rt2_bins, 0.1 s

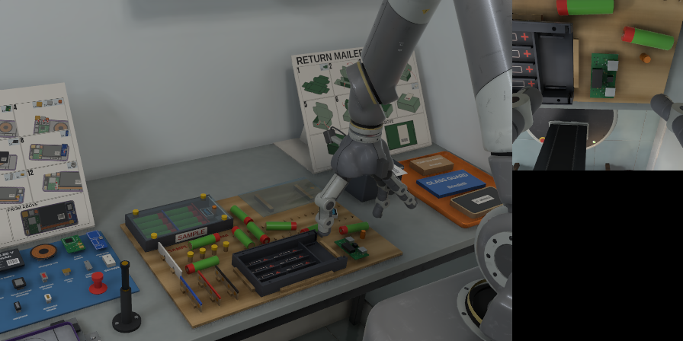R 497 -107 97, 0 -4 -100, 3 -100 4, 111, tips 0 -68 176, 30 125 157, 0 66 178, -30 125 157. Camera -261 594 720, 75 -47 -47, -49 -87 7

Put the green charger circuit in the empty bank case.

0 128 126 126 128 128 128 108 128 129 128 128 128 128 128 126 128 128 128 128
